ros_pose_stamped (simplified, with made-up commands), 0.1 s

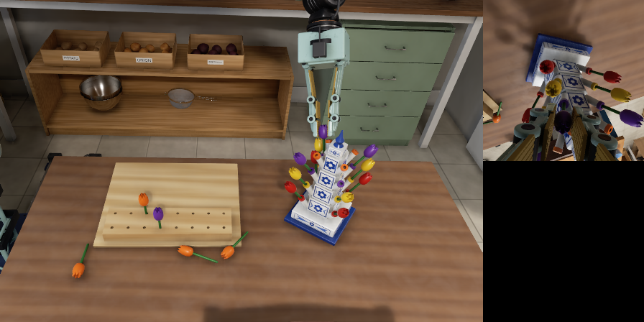R 1086 -162 234, 0 -67 -75, 88 -35 31, 23. Base. Camera 792 -1002 870, 8 74 -66, 100 -6 5
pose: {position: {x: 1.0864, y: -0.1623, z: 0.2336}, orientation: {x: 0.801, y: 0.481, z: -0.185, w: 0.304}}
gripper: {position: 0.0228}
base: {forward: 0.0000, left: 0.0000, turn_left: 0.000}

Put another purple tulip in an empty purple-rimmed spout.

pose: {position: {x: 1.0865, y: -0.1614, z: 0.2319}, orientation: {x: 0.801, y: 0.482, z: -0.183, w: 0.305}}
gripper: {position: 0.0171}
base: {forward: 0.0001, left: 0.0000, turn_left: 0.000}
